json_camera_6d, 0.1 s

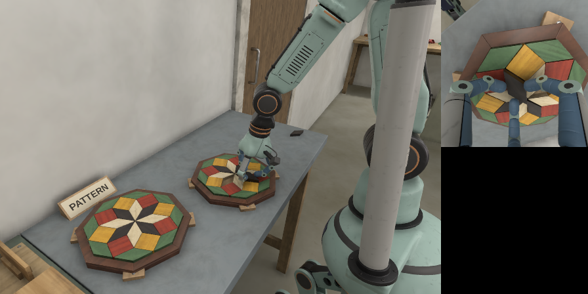R 84 86 854, -14 83 53, -99 -14 -5, 32, tips 0 -24 132, 22 13 132, -20 11 132. Base. Camera 525, 3 -87 -49
{"arm": {"position": [0.084, 0.086, 0.854], "rotation": [-0.038, 0.532, -0.846, -0.989, -0.142, -0.046], "gripper": 0.032, "thumb": [0.000, -0.024, 0.132], "index": [0.022, 0.013, 0.132], "middle": [-0.020, 0.011, 0.132]}, "base": [0.000, 0.000, 0.000]}

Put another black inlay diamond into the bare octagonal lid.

{"arm": {"position": [0.083, 0.090, 0.856], "rotation": [-0.026, 0.505, -0.863, -0.996, -0.092, -0.023], "gripper": 0.017, "thumb": [0.000, -0.022, 0.131], "index": [0.017, 0.010, 0.129], "middle": [-0.017, 0.012, 0.132]}, "base": [0.000, 0.000, 0.000]}
